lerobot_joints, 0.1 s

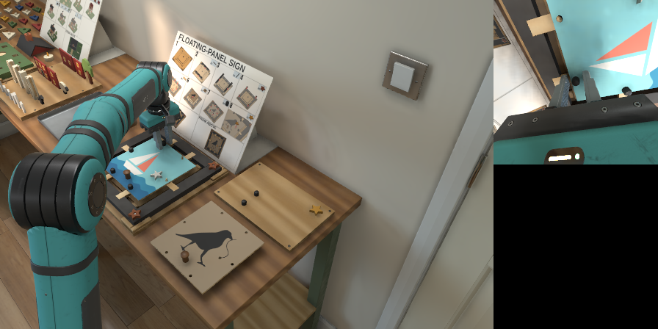R joints 28 20 85 0 74 -49, 760 -374 847, 0 0 -100, -35 94 0, 26. Base. Camera -246 -197 1642, 68 -31 -67, -41 -91 0
{"j1.pos": 28.1, "j2.pos": 20.5, "j3.pos": 85.4, "j4.pos": 0.1, "j5.pos": 74.0, "j6.pos": -48.7, "grip.pos": 24, "forward.pos": 0.0, "left.pos": 0.0, "turn_left.pos": 0.0}

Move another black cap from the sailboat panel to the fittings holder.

{"j1.pos": 28.2, "j2.pos": 20.5, "j3.pos": 85.3, "j4.pos": 0.1, "j5.pos": 74.1, "j6.pos": -48.7, "grip.pos": 0, "forward.pos": 0.1, "left.pos": 0.0, "turn_left.pos": 0.0}
